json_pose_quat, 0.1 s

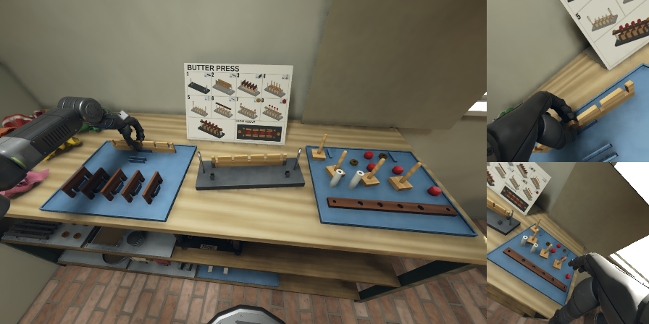R 370 -434 260, 0 0 -100, 100 0 0, 96, tips 15 -12 123, 21 106 124, 4 106 125, -13 107 122, -28 104 102. L 658 481 55, 0 0 -100, -100 1 0, 17, tips 15 -31 125, 24 -63 126, 7 -64 125, -10 -40 66, -22 -39 59. Base. Head 6 37. Camera 154 9 497, 69 8 -72, 10 -99 -1
{"right": {"position": [0.370, -0.434, 0.260], "rotation": [0.001, -0.707, -0.707, 0.000], "gripper": 0.096, "thumb": [0.015, -0.012, 0.123], "index": [0.021, 0.106, 0.124], "middle": [0.004, 0.106, 0.125], "ring": [-0.013, 0.107, 0.122], "little": [-0.028, 0.104, 0.102]}, "left": {"position": [0.658, 0.481, 0.055], "rotation": [0.001, -0.705, 0.709, 0.000], "gripper": 0.017, "thumb": [0.015, -0.031, 0.125], "index": [0.024, -0.063, 0.126], "middle": [0.007, -0.064, 0.125], "ring": [-0.010, -0.040, 0.066], "little": [-0.022, -0.039, 0.059]}, "base": [0.000, 0.000, 0.000], "head": [0.100, 0.648]}

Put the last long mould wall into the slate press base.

{"right": {"rotation": [0.002, -0.707, -0.707, -0.001]}, "left": {"position": [0.658, 0.481, 0.051], "rotation": [0.001, -0.706, 0.708, 0.000], "gripper": 0.008, "thumb": [0.015, -0.037, 0.125], "index": [0.024, -0.057, 0.126], "middle": [0.007, -0.059, 0.125], "ring": [-0.010, -0.040, 0.065], "little": [-0.021, -0.039, 0.059]}}
